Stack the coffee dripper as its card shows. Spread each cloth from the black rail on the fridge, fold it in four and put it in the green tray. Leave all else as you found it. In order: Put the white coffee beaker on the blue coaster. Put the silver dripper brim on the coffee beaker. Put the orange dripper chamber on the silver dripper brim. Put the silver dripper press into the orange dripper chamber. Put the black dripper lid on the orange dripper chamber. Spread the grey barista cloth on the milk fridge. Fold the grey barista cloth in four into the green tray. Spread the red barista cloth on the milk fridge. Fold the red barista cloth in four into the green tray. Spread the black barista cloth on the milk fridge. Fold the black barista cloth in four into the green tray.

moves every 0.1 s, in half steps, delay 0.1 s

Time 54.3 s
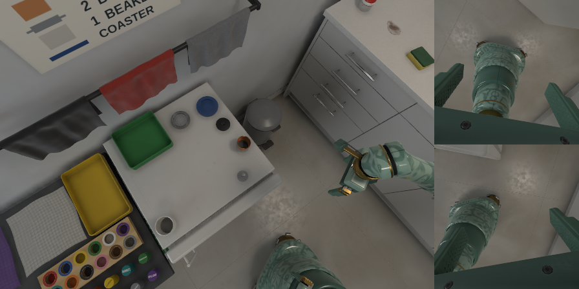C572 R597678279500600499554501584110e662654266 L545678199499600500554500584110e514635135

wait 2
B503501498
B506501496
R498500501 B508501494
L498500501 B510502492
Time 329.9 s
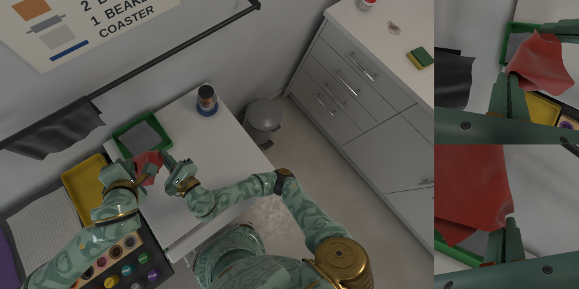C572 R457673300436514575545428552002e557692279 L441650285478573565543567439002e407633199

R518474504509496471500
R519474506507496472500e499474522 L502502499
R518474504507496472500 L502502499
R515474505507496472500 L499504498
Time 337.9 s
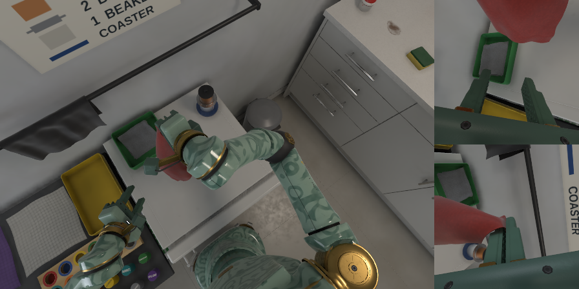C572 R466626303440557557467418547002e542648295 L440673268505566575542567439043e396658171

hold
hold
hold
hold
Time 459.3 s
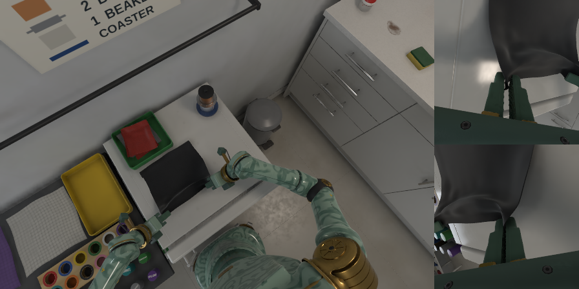C572 R493725277445581480567557547002e591700268 L455725251539581544567442546008e404681160

R529518462495496498500 L525518459495504498500
R528512464497496497500 L524512461
R523508470497498497500 L521508469497502499500
R518506474 L518506472497502499500
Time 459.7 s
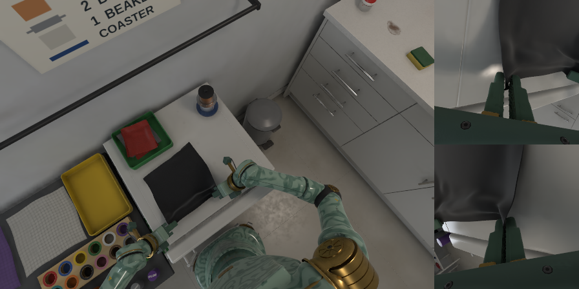C572 R499729269447581476567557547002e597701264 L461729243541581541567443547008e405682156

R516504479497498499500 L513504478497502499500
R513502483 L509502484
L505502490
hold
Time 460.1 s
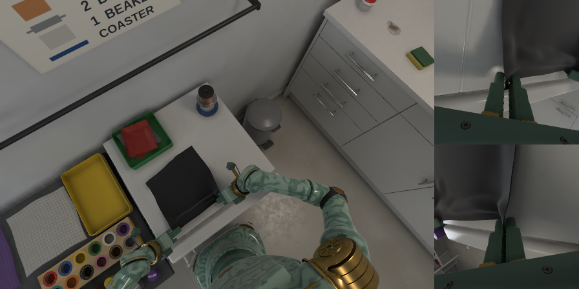C572 R502730265448581474567558547002e600700263 L464730238542582540567443547008e405682154

R500500500
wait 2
L500498500
R503500497 L501498497
R507500491 L505500492
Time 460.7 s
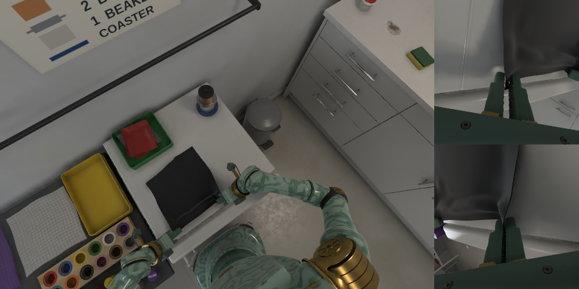C572 R502730265448581474567558547002e600700262 L464730238542582540567443547008e405682154

R510500488 L507500485
R513500484 L510498481
R513498483502502499500 L510500481
R513500484 L508500482
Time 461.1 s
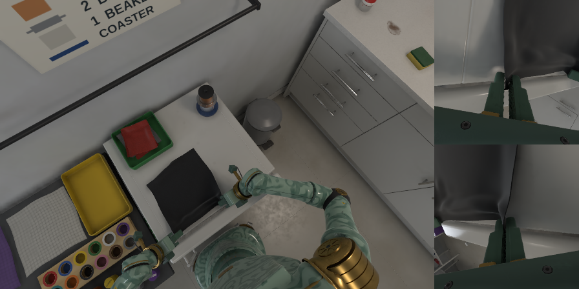C572 R504730262448581475567558547002e603700261 L466730235542582540567443546008e405682151

R512500485e510502488 L507500485
R509500488 L509498488
R506500494 L505498492
L501500496
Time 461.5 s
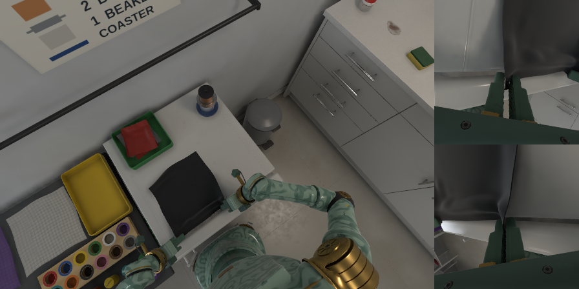C572 R506730259448582475567557547002e605700259 L467730232542582540567443546008e405683150

hold
hold
hold
R496488508 L496488506
R490474514502502499500 L490476512503498501500
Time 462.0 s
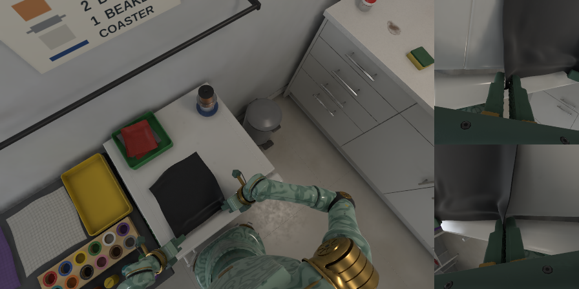C572 R506730259448582475567557547002e605700260 L467730232542582540567443547008e405682150

R485464523503504501500 L484464521505496502500
R482456528503506503500 L480454526505496502500
R477444536506506504500 L476444534506496504500
R471436543508506504500e466488540 L475438541506494506500
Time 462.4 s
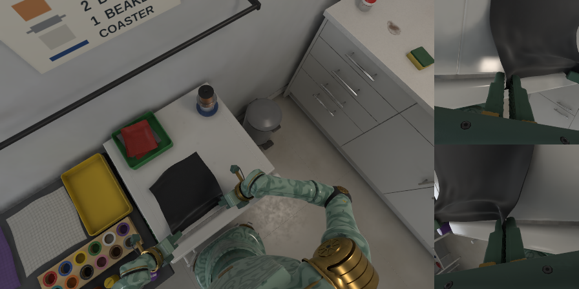C572 R503722264446581479568557546002e600697266 L464721238540581543567442546008e403679154

R468434548508506505500 L470436545506494506500
R467434548508508505500 L468436548508494505500
R467436548508508505500 L467434548508492505500
R466436546509508507500 L468436548508492505500
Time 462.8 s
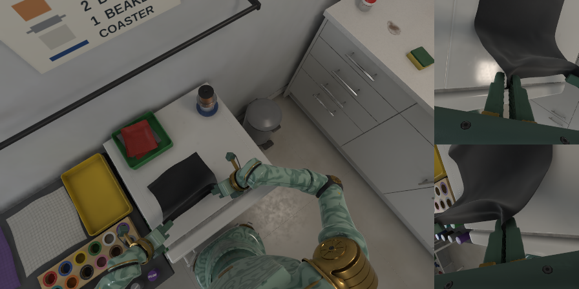C572 R495707274442580486568557546002e592693276 L457707248534580550567442546008e400673161

R468438546511504507500e461480533 L470440545509496507500
R471444543510500505500e462482529 L473444542508500510500
R474452535514494503500 L475454537509506512500
R481464530518490504500 L481464528510512516500
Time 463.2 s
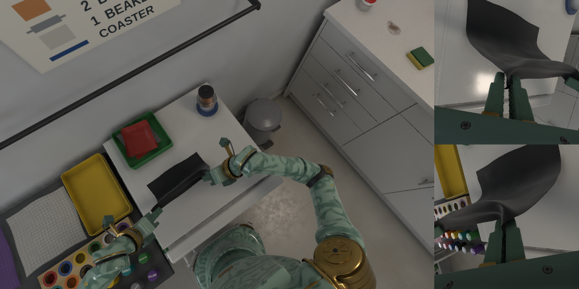C572 R488694284439579493566556550002e583688283 L450694258528578555570444544008e399667168

R484470525518484504500 L483468523511516517500
R485474523520480501500 L485472523511520517500
R485476523522480501500 L485476523509520518500
R484476521522480503500 L485476523509520520500
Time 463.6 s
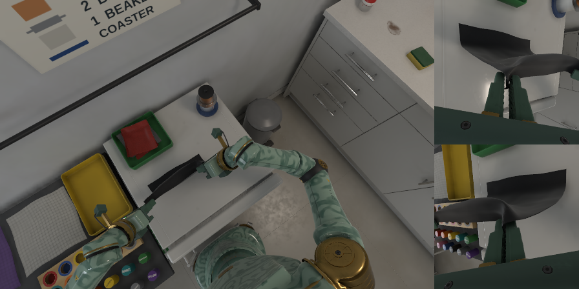C572 R484688290438578497558548566002e578685286 L446688263526578557582451530008e398664172

R486476520520478503500 L486478520511520519500
R487474522520478501500 L486476520511520519500
R487476522522480501500e475492507 L485476523509520518500
R485476523522480503500 L485476523509520518500
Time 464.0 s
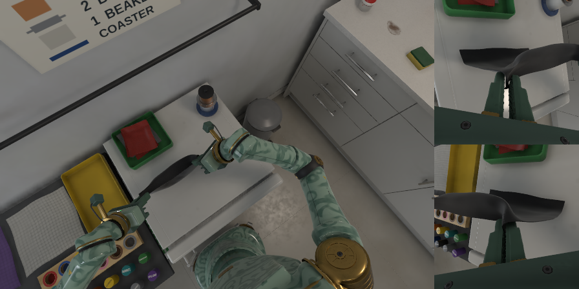C572 R481683295437578499545537581002e574683288 L443683268523577559592463512008e399662175

R484476521522480503500 L486476520509520520500e504498516
R486476520522480501500 L486474520509520520500
R487476522520478501500 L487476522511520517500
R485476523520478501500 L485476523511520517500
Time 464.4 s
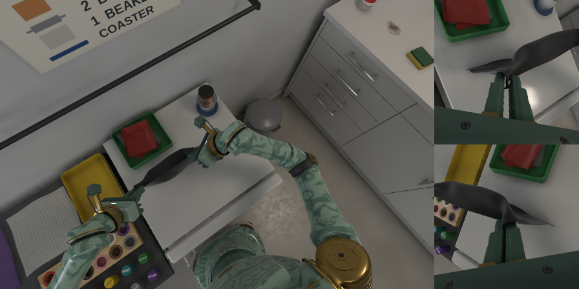C572 R478678300436577502531523592002e569680290 L440677273521576561597476495008e399661179

R484474521522480503500 L485474523509520520500
R484476521522480503500 L487476522509520520500
R484478525520480501500 L485478524509520518500
R482482528515484501500 L481480528507516514500
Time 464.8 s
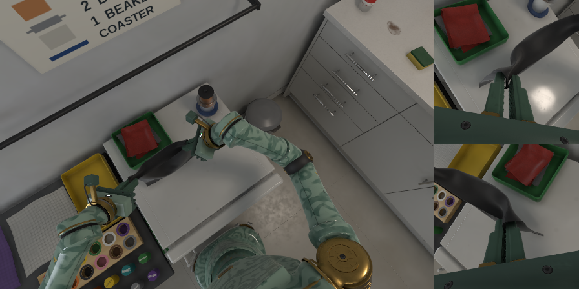C572 R474673305434575503515508599002e564677291 L436672279520575563597492478008e400659183

R476486534511488502500e468492499 L476486534506512511500
R474492539509492501500e463494497 L472492540505506507500
R472498540 L471498543503502503500
R472502540 L472500540
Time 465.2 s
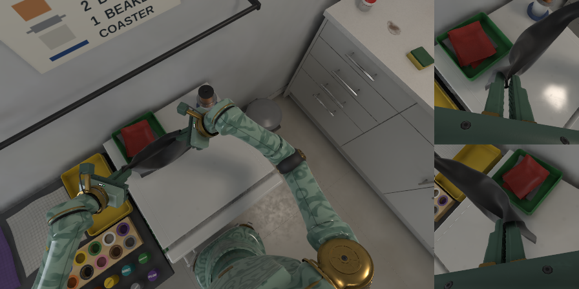C572 R468670313434575503506501600002e556675291 L430670287520574564595499470008e403658188

R475502537 L477500536
R479500531 L479502531
R485500523 L483502523
R489500517 L489500517
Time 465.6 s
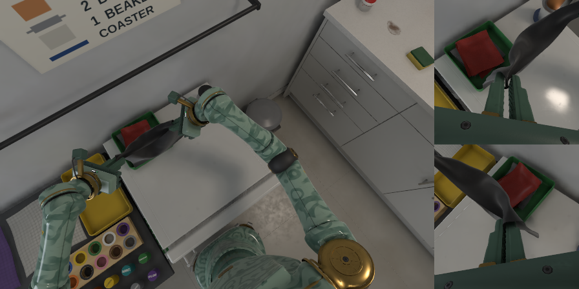C572 R463671321434575504506501600002e551672291 L425671295520574564595499470008e405657194

R495500508 L495498508
hold
hold
hold
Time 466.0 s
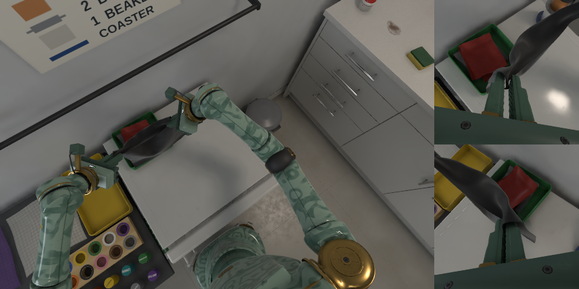C572 R462671323433575504507500600002e550672291 L424670297520574564595500470008e406657195

hold
hold
hold
hold
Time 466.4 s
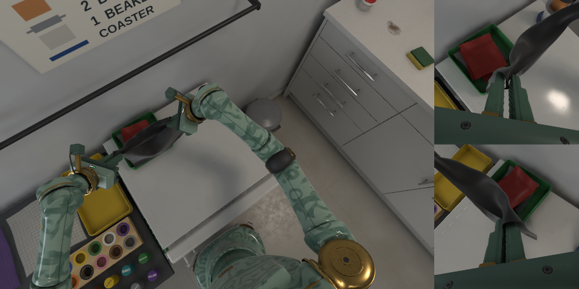C572 R462671323434575504507500600002e550672291 L424671296520574564596500470008e406657194

hold
R504506494500498500500 L504506494
R509514488 L509514488
R513518483500500500500 L513518483497500499500
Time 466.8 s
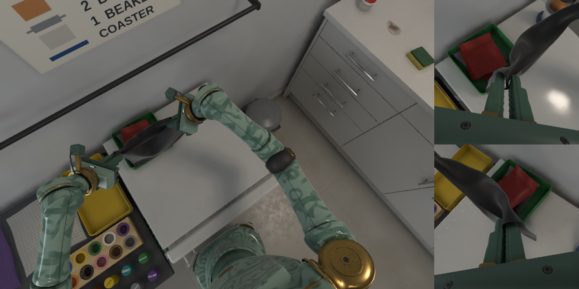C572 R462672322434575504506500600002e551673291 L425672296520574564596500470008e405658193

R513518478496504499500 L513520478497496497500
R515518477491508499500 L515518476495492493500
R516514475489512498500 L516514475494488489500
R518512474487514498500 L516514475493486488500
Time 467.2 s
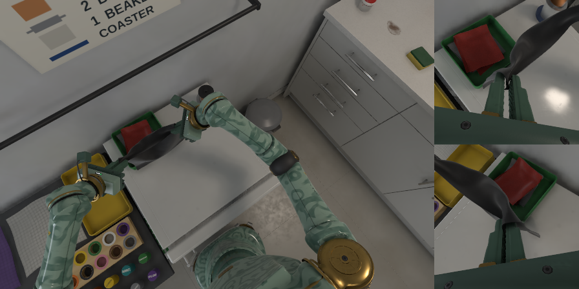C572 R465676317434575504511505599002e556677290 L428676291520575563597495475008e404660189

R517510477485514499500e515516495 L517512477493486486500
R517512477485514499500 L517510477493486486500
R516510475484514497500 L516510475491486486500
R516510475484514497500 L516510475491486486500
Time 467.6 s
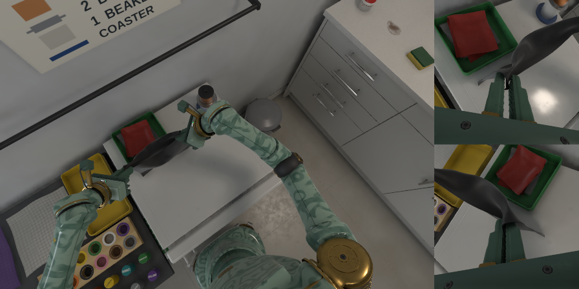C572 R469679312435576502522516596002e560680289 L431679286521576561598484487008e402661186

R517510477485514499500 L516512475493486488500
R516512475485514499500 L518512474493486488500
R516512475484514497500 L516510475493486486500
R515510477484514497500 L515512477493486486500
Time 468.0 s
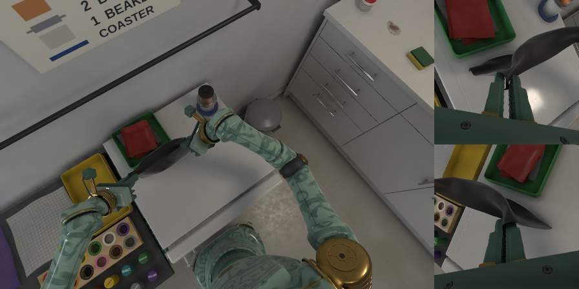C572 R473682307436577500533527591002e565682289 L435681281522577560596473499008e401662182

R516512479485514499500 L515514477493488488500
R514514480485514499500 L513514478493486488500
R514514480487514498500 L514514480493486486500
R514516480486516497500 L512514481493486486500
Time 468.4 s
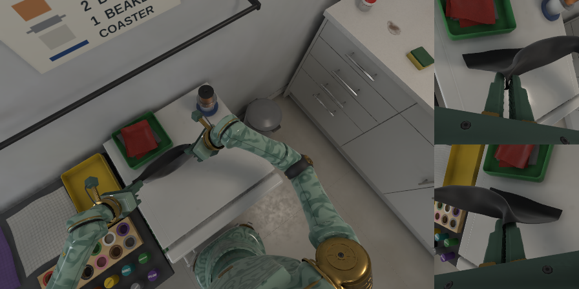C572 R476685302437578498542536583002e569684288 L438685276523578558593464511008e400664179

R515516482484516497500e514514491 L512516481493486488500
R513516483485514499500 L512516481493486488500
R512516481485514499500 L514516480493486486500
R512514481485516499500 L514514480493486486500
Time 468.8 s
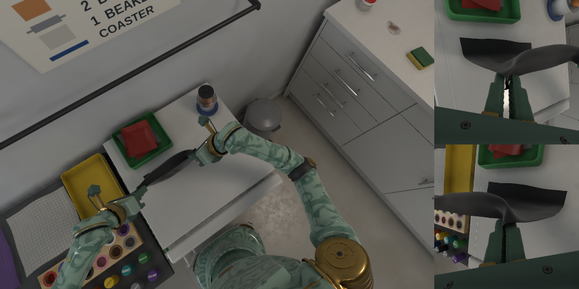C572 R479689298438578496552545573002e572686286 L441688272525578557586455523008e400665176

R514514480485516499500 L512516481493484488500
R515516482487514498500 L512516481493486488500
R515516482487514498500 L512516481493486488500
R513516483484516497500 L512516481493486488500
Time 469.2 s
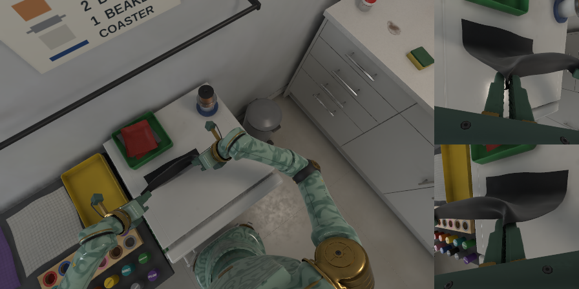C572 R482692294438578495560552561002e577688284 L444692268527578556578448535008e400667173

R514516480484514497500 L514516480493486488500
R515522477487510498500 L515520477493488488500
R519528476491508499500 L516528473495494491500
R521536471493504498500e525522476 L519536470494498494500
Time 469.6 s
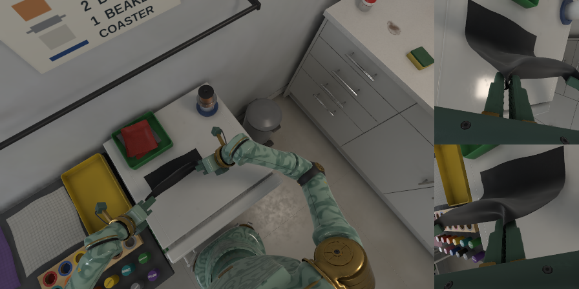C572 R485697289439579492566557549002e581691281 L447697263529579555569443545008e400670169

R524542468494498496500e524524472 L520542467494502496500
R524544468494496496500 L521544465495504498500
R524546468496496495500 L523544464495504498500
R524546468496496495500 L521546465495504498500
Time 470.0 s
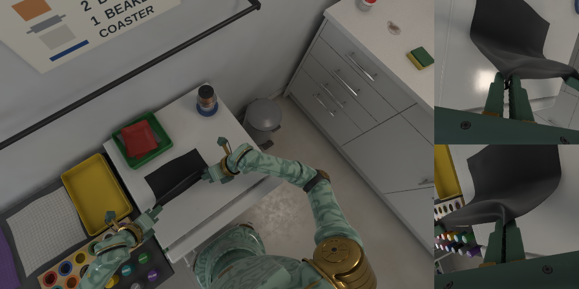C572 R490706282441579488567557547002e587696275 L452706256532580551568443546008e401674164

R524546468494496496500 L519546465495504498500
R525548470494496496500 L520546467494504496500
R523550470494496496500 L520550467494504496500
R521548471494496496500e519516470 L517548470494506496500
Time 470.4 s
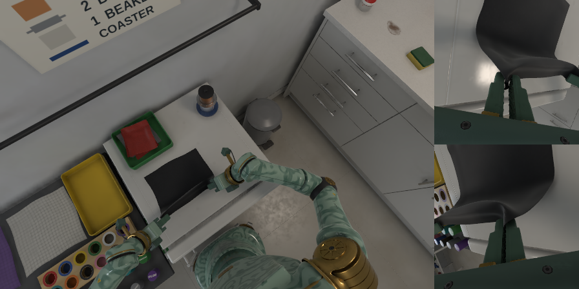C572 R495717275443581482567557547002e593699269 L456717249536581547568443546008e403678159

R522544473494494496500e515514471 L515544471494506496500
R521538475494494496500 L515538471492504496500
R520530478494496496500 L516530473495504498500
R518524479496498495500 L513522476496504499500
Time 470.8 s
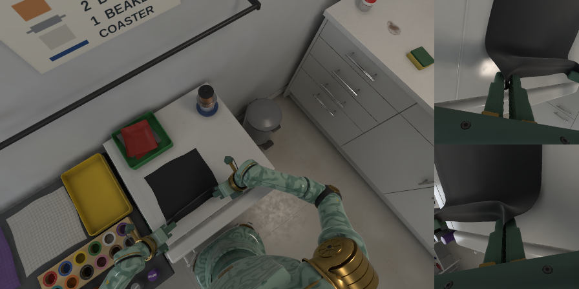C572 R500727269447581476567558547002e597701263 L461727242541581541568443546008e404681155

R517516481 L511518479496502499500
R515510484499500498500 L508510482
R512506487 L507506485
L503502490500500500500
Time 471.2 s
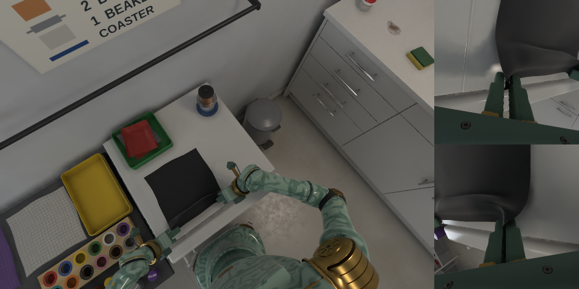C572 R502730265448581475567558547002e600701261 L463730238542582539568443546008e405682153

hold
hold
hold
R503498501500500500513 L497498499500500500509
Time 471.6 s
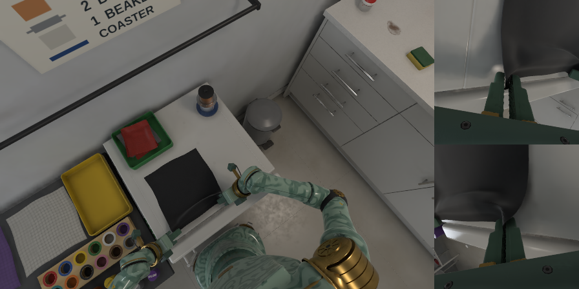C572 R503730265448581474567558547002e600701261 L463730237542582539568443546008e405682153

hold
hold
hold
hold
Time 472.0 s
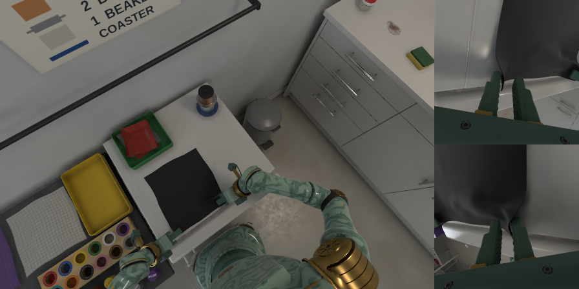C572 R503730265448582474567557547015e600701261 L463730237542582539568443546017e405682153

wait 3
R503498501 L499498498
R512490509 L489490493
R521482516499500498503 L478482487501500502500
R528474524502500495500 L469474484498500505500
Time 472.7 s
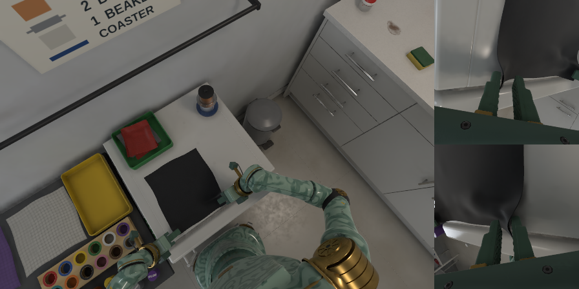C572 R505728267448582474567557547018e602699263 L461728236542582540568443546017e403680150

R531468531505500490503e512470532 L461468487492500507504
R527464539508498482500e497466546 L461464493485502512500
R519464542511496479500 L462466501483506517500
R508476533510488481500 L473476508487512517500
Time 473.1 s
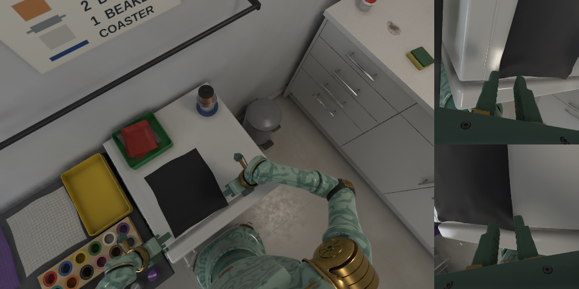C572 R511721275459589479573546551021e603691272 L452721234535588531573454550021e399672153

R499488522509480488503 L484488510495520515503
R492496513509474495500 L492496513498526511500
R489500510508472497500 L497500516499528509500
R489500510508472497500 L497502516499528509500
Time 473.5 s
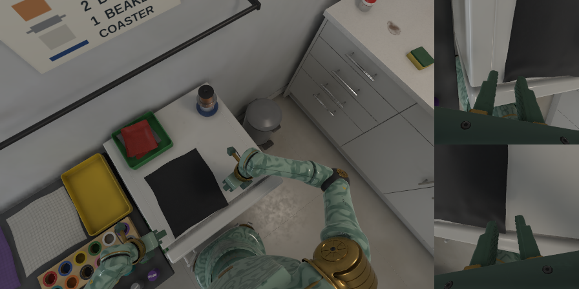C572 R510720279468592479565538566024e596689278 L450719237531592523585462536024e399671161

R491502510509472497500 L497502516502528510500
R490502508508472497500 L497502516502528510500
R489500510508472497503e471504508 L497500514501528508503
R489500510508472497500 L497500516501528508500
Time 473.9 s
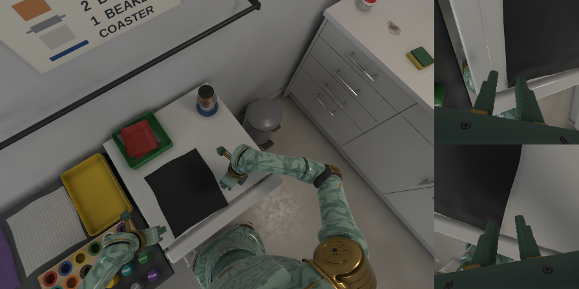C572 R508720281475594478549532581027e590689281 L449720241529594516593468517027e400671167

R489502510510472498500 L497502516502528510500
R489502510510472498500 L497502514502528510500e510506528
R489500510508472497503 L497500514501528508500
R489500510508472497500 L495502517501528508500
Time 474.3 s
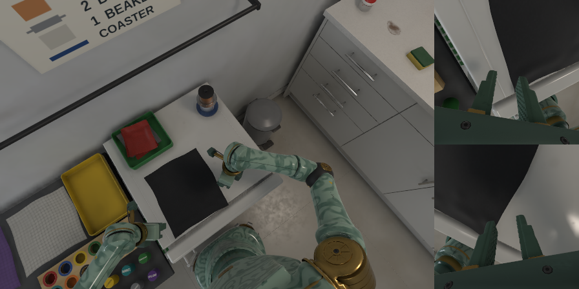C572 R505721284481596480531525592030e584688283 L448720244526596511597475495027e402671174

R490502512508472497500 L495502517502528510504
R491502512509472497500 L497500516502528510500
R489500510509472497500 L497500516499528509500
R489500510508472497500e473504501 L495502517499526509500
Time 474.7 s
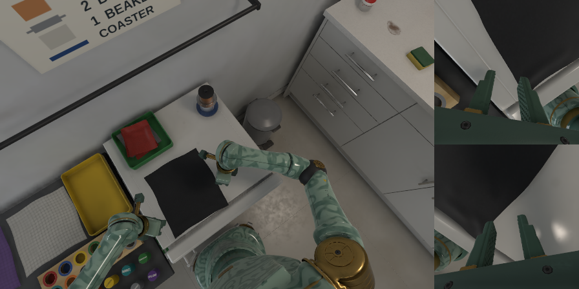C572 R503721286487598483510518598030e578687284 L447721248521598506595482474031e404671180

R490502512508472497503 L495502517501528508500
R490502512508472499500 L495500515502528510500
R490500512510472498500 L495500515502528510503
R489500510509472497500 L495502517501528508500
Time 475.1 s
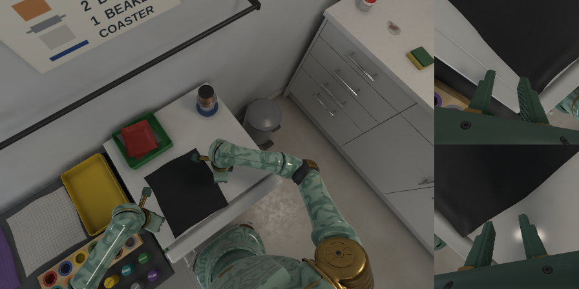C572 R500722289492599487489512599033e573688285 L446721252515599502588488454035e406670186

R489500510508472497500 L497502516501528508500
R488500513508472497500 L495500517502528510500
R490502512509472497503 L495500517502526510500
R489500510510472498500e479506495 L495500517501526508500
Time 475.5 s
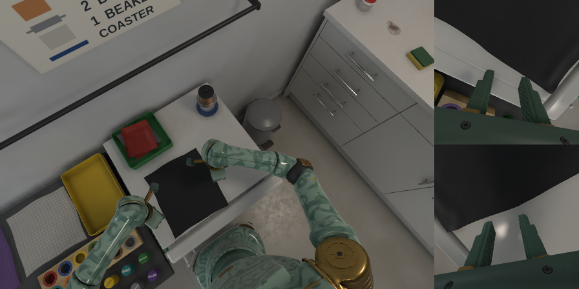C572 R497722292497600492467507594035e568687285 L445722256508600500577494436034e408670191

R489500510508476499503 L495500517501526508503
R491500510506478498500e485496501 L498500513503524508500
R493500509506480498500e491488510 L498500511502520506500
R494500506506484498500e494492506 L497500510500516506500
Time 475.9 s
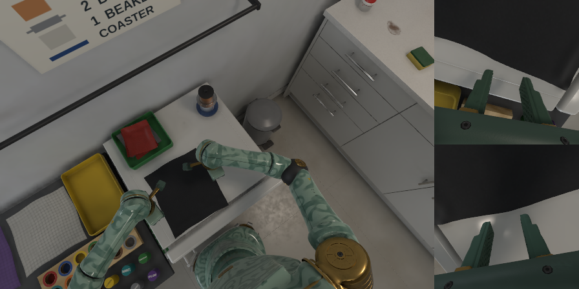C572 R495722294500600497451503587038e565687285 L444722259503600500564498423037e410670194

R494500506504486499500 L499500509499514504500
R495500504504490501500 L498500507501510504500
R498500501503492501500 L499500503501506502500
R500498500 L500498500501504502500
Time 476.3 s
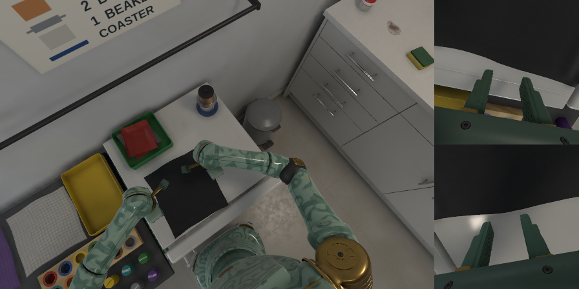C572 R494722295500600500444500583038e563687285 L443722260500600500557500418037e411670196

hold
hold
hold
R500510494502502499500 L504510501500502500500
R500522487502504499500 L508522504499504498500
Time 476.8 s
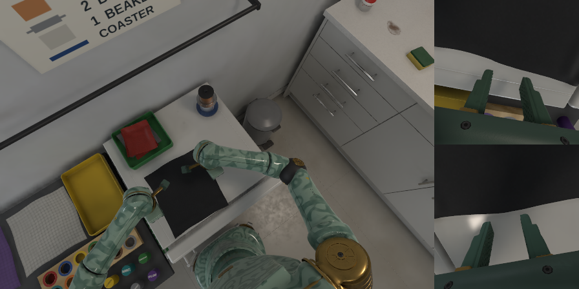C572 R494723295500600500443500582038e563687285 L443722261499600500556500417037e412670196

R500530483500508500500 L511534507501506497500
R499536481500508500500 L511540507502508499500
R500538483500506500500 L508540505
R500532487500504500500 L505534502500504500500
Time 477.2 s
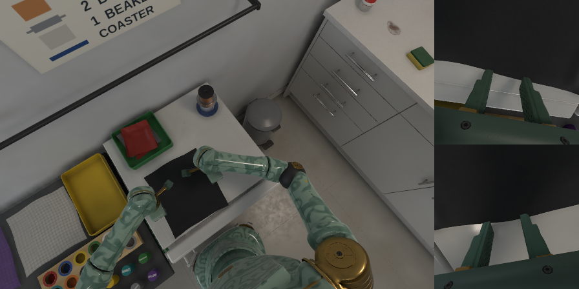C572 R494730292500600500448500585038e564692281 L445730262500600500552500415037e415675197

R500524494 L502524499
R501516497 L502516499
R500508500
hold
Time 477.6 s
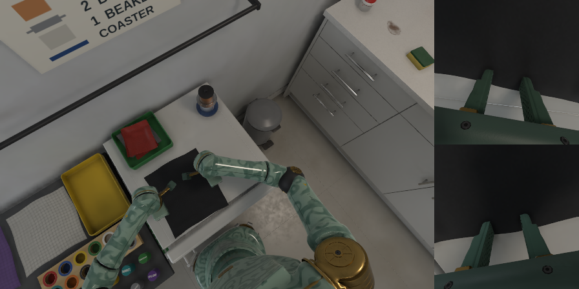C572 R494734291500600500449500586038e564694279 L446735262500600500551500414038e416677196

hold
R502506499500502500496 L500506500500500500496
hold
hold
